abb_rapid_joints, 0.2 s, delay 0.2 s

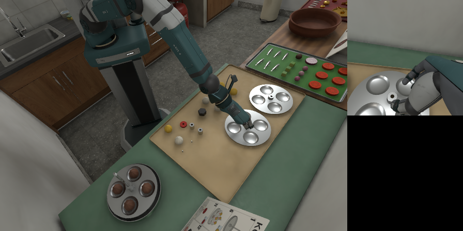R joints -42 64 80 -9 42, 568 503 65, -8 46 -88, 98 17 0, 24, tips 15 19 124, 15 74 125, 6 44 74. Torso joints 731. Camera 931 201 705, -61 3 -79, 23 96 -14
MoveAbsJ [-42.0,64.3,79.9,-9.2,41.6], vmax, fine, tool0;
g_MoveTo 24.3;
Set_thumb [15.1,19.4,124.3];
Set_index [15.3,73.8,125.2];
Set_middle [6.3,43.6,73.9];
Set_torso [731.1];

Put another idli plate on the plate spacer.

MoveAbsJ [-42.4,65.7,78.7,-9.5,41.8], vmax, fine, tool0;
g_MoveTo 24.7;
Set_thumb [15.3,18.6,124.3];
Set_index [15.3,73.6,125.2];
Set_middle [6.0,43.2,74.2];
